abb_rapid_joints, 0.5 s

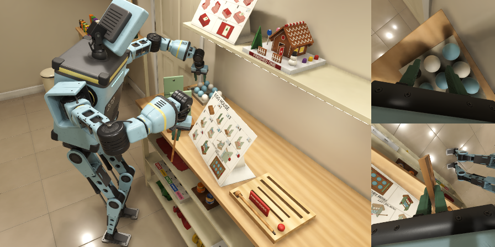R joints 112 46 -88 100 106 -95 -38, 457 -215 216, -14 11 -98, -99 -7 13, 9. L joints 113 69 -114 71 83 -71 84, 492 632 86, 7 25 -97, 98 -19 2, 53. Torso joints 480. Base. Camera 630 -1192 999, -11 81 -58, 99 14 1
T_ROB_R: MoveAbsJ [112.5,45.9,-88.4,100.3,105.7,-94.8,-38.0], vmax, fine, tool0;
T_ROB_R: g_MoveTo 8.6;
T_ROB_L: MoveAbsJ [112.6,68.7,-113.5,70.7,82.8,-71.1,84.2], vmax, fine, tool0;
T_ROB_L: g_MoveTo 53.2;
Set_torso [480.4];
Set_base [0.0,0.0,0.0];

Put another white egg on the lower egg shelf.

T_ROB_R: g_MoveTo 0.0;
T_ROB_L: MoveAbsJ [109.8,67.9,-113.8,70.1,82.4,-68.5,84.6], vmax, fine, tool0;
Set_base [-0.1,-0.2,0.0];
